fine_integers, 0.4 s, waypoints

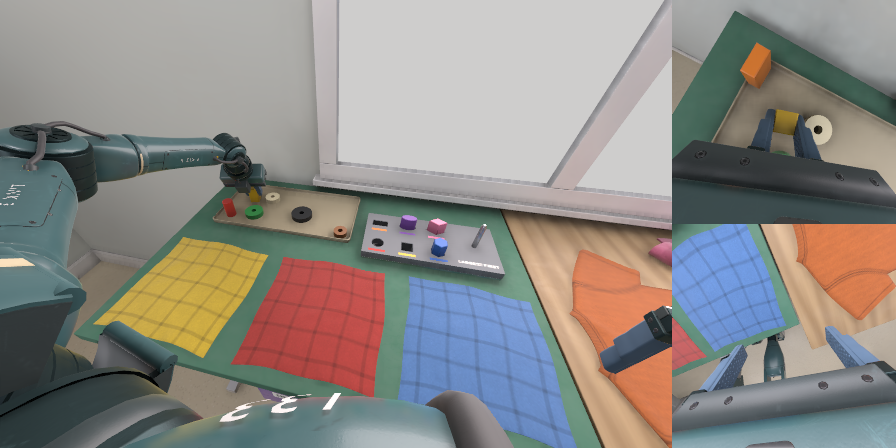R 328 -257 965, 0 0 -100, 0 -100 0, 110. L 596 532 818, 44 23 -87, 45 -89 -1, 26. Base. Head 24 41. Camera 106 34 1254, 69 31 -66, 41 -91 0
32807,-25678,96518,31414,1,2,11000,59617,53235,81814,-28457,-6677,-7480,2559,0,0,0,4215,7197

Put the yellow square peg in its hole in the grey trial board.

32809,-25674,96522,31414,1,3,11000,59615,53239,82714,-28459,-6675,-7475,19,1,4,-2,4209,7198
